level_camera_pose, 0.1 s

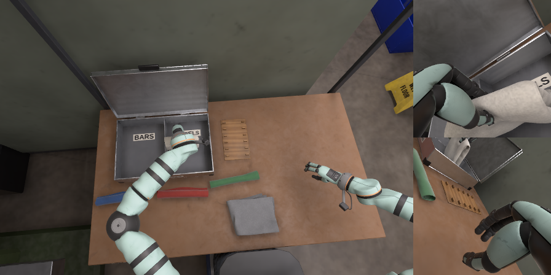R 417 929 193, -26 94 22, -71 -34 62, 28, tips 13 19 104, 18 60 105, 3 59 105. L -99 893 328, 0 100 0, 42 0 -91, 3, tips 5 -26 105, 18 -40 105, 3 -45 106. Base. Camera 1891, 0 94 35, 100 0 0
R604732298474594522429466562028t500500500i500500500m500500500 L475723332500600500542500409003t500500500i500500500m500500500 B500500500

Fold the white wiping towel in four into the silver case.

Rt500499500 L476724331500600501541501409000t513461481i497521487m500513493
